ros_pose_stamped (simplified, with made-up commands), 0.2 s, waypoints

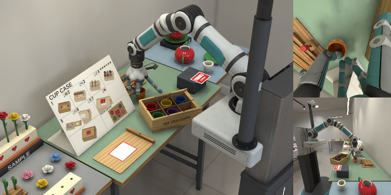R 697 -8 63, 0 0 -100, -25 97 0, 13, tips 0 -15 147, 111 -36 131, 9 12 147, -9 12 147, -110 -35 132. Base. Camera -714 1315 1435, 58 -57 -59, -70 -71 -1
pose: {position: {x: 0.6975, y: -0.0081, z: 0.0635}, orientation: {x: 0.126, y: -0.992, z: -0.001, w: 0.002}}
gripper: {position: 0.0134}
thumb: {thumb_x: 0.0000, thumb_y: -0.0148, thumb_z: 0.1467}
index: {index_x: 0.1114, index_y: -0.0363, index_z: 0.1305}
middle: {middle_x: 0.0089, middle_y: 0.0117, middle_z: 0.1470}
ring: {ring_x: -0.0086, ring_y: 0.0118, ring_z: 0.1469}
little: {little_x: -0.1101, little_y: -0.0354, little_z: 0.1319}
base: {forward: 0.0000, left: 0.0000, turn_left: 0.000}

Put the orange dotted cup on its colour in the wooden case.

pose: {position: {x: 0.6977, y: -0.0081, z: 0.0565}, orientation: {x: 0.126, y: -0.992, z: -0.001, w: 0.001}}
gripper: {position: 0.0127}
thumb: {thumb_x: 0.0000, thumb_y: -0.0145, thumb_z: 0.1466}
index: {index_x: 0.1136, index_y: -0.0369, index_z: 0.1283}
middle: {middle_x: 0.0079, middle_y: 0.0108, middle_z: 0.1470}
ring: {ring_x: -0.0081, ring_y: 0.0109, ring_z: 0.1469}
little: {little_x: -0.1135, little_y: -0.0364, little_z: 0.1283}
base: {forward: 0.0001, left: -0.0002, turn_left: 0.000}
